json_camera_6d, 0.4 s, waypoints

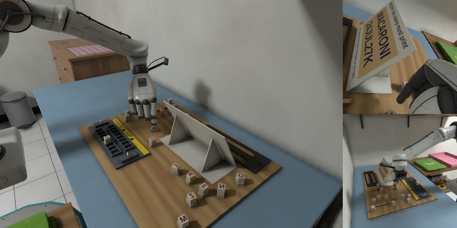R -75 24 857, 11 86 50, 12 49 -86, 26, tips 21 33 176, 22 100 178, 9 61 105, -14 57 94, -31 56 85. Base. Camera 511, 0 -87 -49
{"arm": {"position": [-0.075, 0.024, 0.857], "rotation": [0.987, -0.154, 0.052, 0.122, 0.489, -0.864], "gripper": 0.026, "thumb": [0.021, 0.033, 0.176], "index": [0.022, 0.100, 0.178], "middle": [0.009, 0.061, 0.105], "ring": [-0.014, 0.057, 0.094], "little": [-0.031, 0.056, 0.085]}, "base": [0.000, 0.000, 0.000]}

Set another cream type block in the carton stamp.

{"arm": {"position": [-0.075, 0.038, 0.864], "rotation": [0.987, -0.155, 0.051, 0.122, 0.489, -0.864], "gripper": 0.019, "thumb": [0.022, 0.037, 0.176], "index": [0.021, 0.093, 0.178], "middle": [0.009, 0.061, 0.106], "ring": [-0.014, 0.057, 0.093], "little": [-0.030, 0.056, 0.085]}, "base": [0.000, 0.000, 0.000]}
